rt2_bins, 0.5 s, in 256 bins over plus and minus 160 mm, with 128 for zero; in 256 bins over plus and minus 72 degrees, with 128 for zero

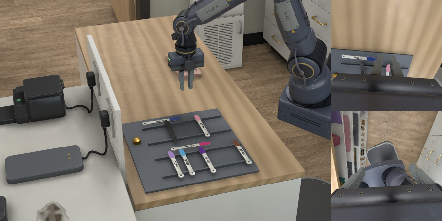R 251 -169 281, 0 0 -100, -31 -95 0, 110. L 365 438 101, 0 0 -100, -55 -84 0, 18. Base. Camera -666 1672 1000, 57 -63 -53, -75 -66 -2

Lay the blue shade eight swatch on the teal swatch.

0 128 128 128 128 128 128 0 66 199 119 128 128 128 212 128 128 128
